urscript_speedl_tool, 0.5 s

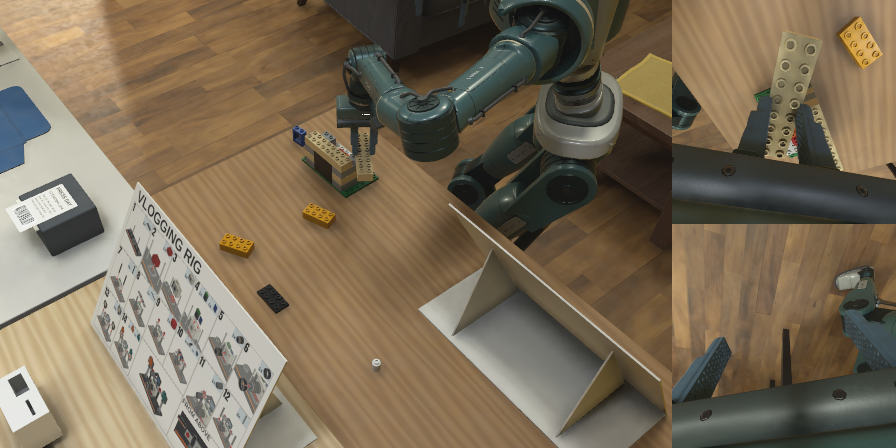R 271 1061 1733, 0 100 1, 89 0 -45, 110. L 52 1005 1142, 0 100 -1, -100 0 -4, 25. Base. Camera 1144, 0 73 68, 100 0 0

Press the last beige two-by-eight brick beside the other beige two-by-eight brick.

speedl(in_tool([0.000, 0.000, 0.000, 0.00, 0.00, 0.00]), a=5) # right
rq_move(0) # right
speedl(in_tool([-0.161, 0.069, 0.020, 0.00, -0.01, -1.14]), a=5) # left
rq_move(221) # left
set_base([0.000, 0.000, 0.000])
